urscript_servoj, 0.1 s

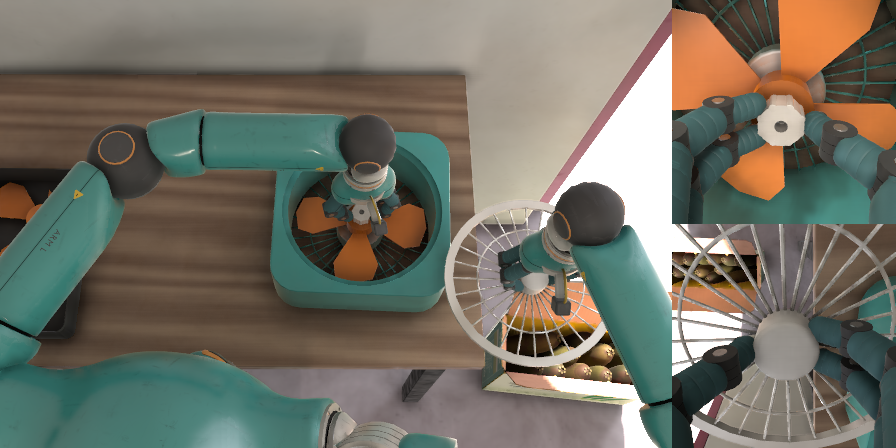R joints -43 97 81 118 -74 96 113, 340 -443 170, 0 -1 -100, -10 99 -1, 31, tips 0 -25 145, 12 23 146, -12 25 146. L joints 123 7 -75 65 -88 91 -165, 440 -193 87, 0 0 -100, -35 94 0, 22, tips 0 20 145, 12 -19 146, -12 -18 147. Torso joints 380. Base. Camera 22 -200 1156, 35 4 -94, 12 -99 0
servoj([-0.7441, 1.6937, 1.4150, 2.0611, -1.2884, 1.6748, 1.9655]) # right
rq_move(191) # right
set_thumb([0.000, -0.025, 0.145]) # right
set_index([0.012, 0.023, 0.146]) # right
set_middle([-0.012, 0.025, 0.146]) # right
servoj([2.1530, 0.1224, -1.3026, 1.1409, -1.5273, 1.5808, -2.8789]) # left
rq_move(211) # left
set_thumb([0.000, 0.020, 0.145]) # left
set_index([0.012, -0.019, 0.146]) # left
set_middle([-0.012, -0.018, 0.147]) # left
set_torso([0.380])
set_base([0.000, 0.000, 0.0000])

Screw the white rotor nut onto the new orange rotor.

rq_move(221) # right
set_thumb([0.000, 0.007, 0.131]) # right
set_index([0.012, -0.003, 0.135]) # right
set_middle([-0.012, -0.004, 0.133]) # right
servoj([2.1522, 0.1221, -1.3032, 1.1437, -1.5270, 1.5793, -2.8753]) # left
rq_move(184) # left
set_thumb([0.000, 0.028, 0.145]) # left
set_index([0.012, -0.029, 0.146]) # left
set_middle([-0.012, -0.028, 0.147]) # left
set_base([0.000, 0.000, 0.0002])
